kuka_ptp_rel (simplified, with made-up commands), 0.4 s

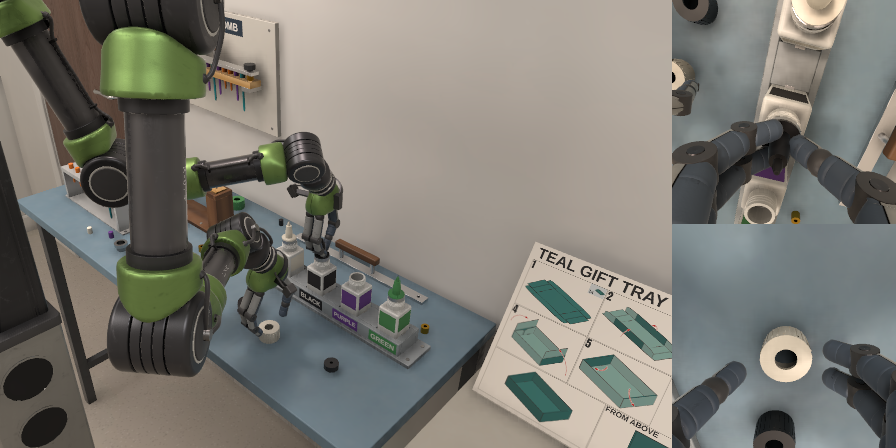R joints -37 -23 106 -30 -54 -130, 333 -86 48, 0 0 -100, -100 3 0, 56, tips 0 -37 146, 12 37 147, -12 36 147. L joints -41 13 87 -28 -75 -128, 495 -79 146, -4 -2 -100, 99 16 -4, 6, tips 0 12 145, 12 -10 146, -12 -12 147. Torso joints 816. Base. Camera -260 -781 804, 65 57 -50, 67 -74 3

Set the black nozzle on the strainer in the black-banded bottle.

R: PTP_REL {A1 -0.02, A2 0.91, A3 -4.58, A4 -1.41, A5 3.14, A6 2.35}
R: GRIP(42.1)
R: SET_thumb({thumb_x 0.0, thumb_y 9.2, thumb_z 0.0})
R: SET_index({index_x 0.0, index_y -8.0, index_z 0.2})
R: SET_middle({middle_x 0.0, middle_y -9.1, middle_z 0.0})
L: GRIP(11.1)
L: SET_thumb({thumb_x 0.0, thumb_y 9.1, thumb_z 3.1})
L: SET_index({index_x 0.0, index_y -8.1, index_z 2.3})
L: SET_middle({middle_x 0.0, middle_y -9.5, middle_z 2.3})
